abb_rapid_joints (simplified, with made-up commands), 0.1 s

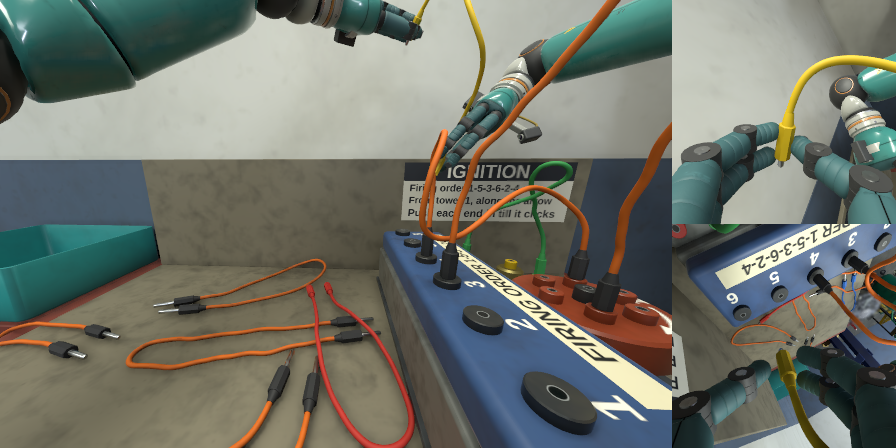R joints 97 56 -74 41 -39 96 36, 589 -226 1089, -13 71 -69, -88 24 41, 20, tips 0 -19 146, 12 18 147, -12 18 147. L joints 90 20 -28 69 82 -35 36, 637 -165 1305, 42 -90 3, -73 -36 -59, 8, tips 0 13 145, 12 -11 146, -12 -13 146. Torso joints 470. Base. Head -4 13. Camera 201 -7 1072, 97 -7 -23, -7 -100 0
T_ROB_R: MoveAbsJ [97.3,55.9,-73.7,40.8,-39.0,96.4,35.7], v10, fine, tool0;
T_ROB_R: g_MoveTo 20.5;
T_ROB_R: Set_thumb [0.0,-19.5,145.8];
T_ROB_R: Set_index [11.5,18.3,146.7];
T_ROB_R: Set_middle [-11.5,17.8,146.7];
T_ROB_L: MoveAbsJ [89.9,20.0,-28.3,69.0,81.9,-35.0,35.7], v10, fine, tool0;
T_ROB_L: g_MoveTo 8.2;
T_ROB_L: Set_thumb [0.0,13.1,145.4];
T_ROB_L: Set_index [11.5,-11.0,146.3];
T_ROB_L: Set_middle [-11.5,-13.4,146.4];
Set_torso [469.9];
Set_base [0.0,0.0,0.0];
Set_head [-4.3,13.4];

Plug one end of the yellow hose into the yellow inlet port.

T_ROB_R: g_MoveTo 20.2;
T_ROB_R: Set_thumb [0.0,-20.2,145.6];
T_ROB_R: Set_index [11.5,18.7,146.7];
T_ROB_R: Set_middle [-11.5,18.3,146.9];
T_ROB_L: MoveAbsJ [89.9,20.0,-28.3,69.0,81.9,-35.0,35.8], v10, fine, tool0;
T_ROB_L: g_MoveTo 0.0;
T_ROB_L: Set_thumb [0.0,2.7,141.2];
T_ROB_L: Set_index [11.5,-1.2,141.9];
T_ROB_L: Set_middle [-11.5,-4.6,142.9];
Set_base [0.1,0.1,0.0];
